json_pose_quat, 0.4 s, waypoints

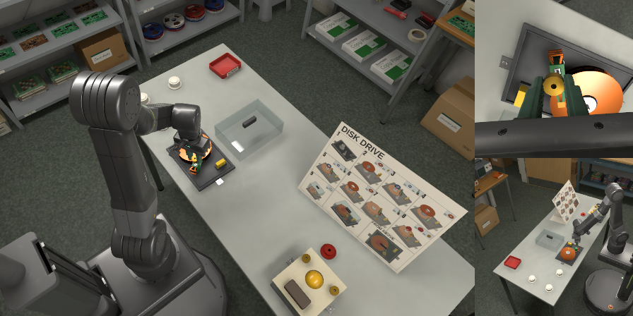R 352 182 107, 0 0 -100, -46 89 0, 23. Base. Camera 81 -389 1100, 33 41 -85, 79 -62 1
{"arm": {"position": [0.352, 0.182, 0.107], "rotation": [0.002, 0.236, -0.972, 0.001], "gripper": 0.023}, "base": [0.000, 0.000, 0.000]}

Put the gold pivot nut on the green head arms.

{"arm": {"position": [0.352, 0.189, 0.101], "rotation": [0.003, 0.240, -0.971, 0.000], "gripper": 0.013}}
